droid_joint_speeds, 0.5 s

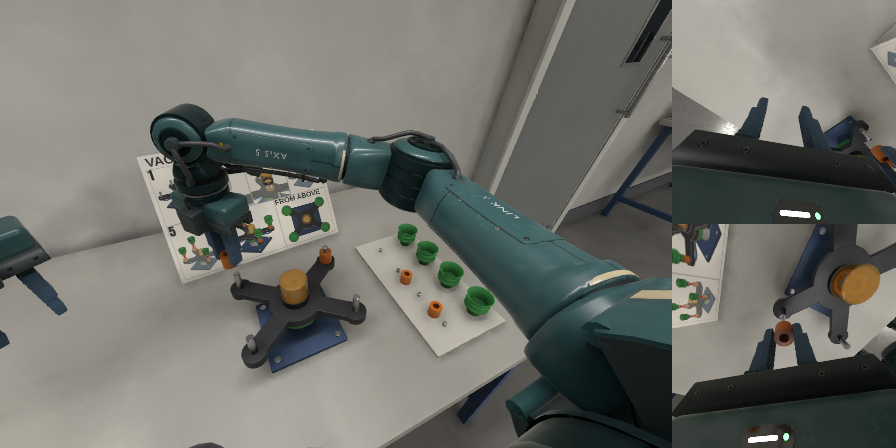R joints 90 11 -80 78 -91 100 118, 490 -5 176, -1 0 -100, -78 -63 1, 25. L joints 101 52 -88 106 -81 98 -96, 440 233 203, 0 0 -100, 50 -87 0, 44. Torso joints 352. Base. Camera 108 -36 494, 73 -33 -60, -42 -91 0

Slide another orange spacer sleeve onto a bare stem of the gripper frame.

[-0.06, 0.02, -0.04, 0.01, -0.05, -0.06, -0.02, 0.86, 0.00, 0.00, 0.00, 0.00, 0.00, 0.00, 0.00, 0.60, 0.000, 0.000, 0.000, 0.000]
